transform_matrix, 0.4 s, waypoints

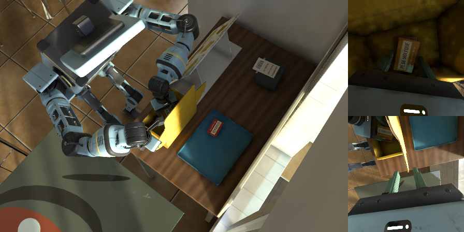R 601 -173 1103, 0 24 -97, 100 0 0, 36. L 514 12 896, 26 -13 -96, -43 -90 1, 64. Base. Camera 956 -379 2269, -28 27 -92, 79 61 -6
right matrix: 0.000 1.000 0.000 0.601 0.971 0.000 0.238 -0.173 0.238 0.000 -0.971 1.103; gripper: 0.036
left matrix: 0.863 -0.433 0.258 0.514 -0.413 -0.901 -0.131 0.012 0.290 0.007 -0.957 0.896; gripper: 0.064
base: 0.000 0.000 0.000

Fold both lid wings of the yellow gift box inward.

right matrix: 0.000 1.000 0.000 0.600 0.971 0.000 0.238 -0.173 0.238 0.000 -0.971 1.103
left matrix: 0.632 -0.735 0.245 0.516 -0.721 -0.674 -0.160 0.050 0.283 -0.076 -0.956 1.047; gripper: 0.036
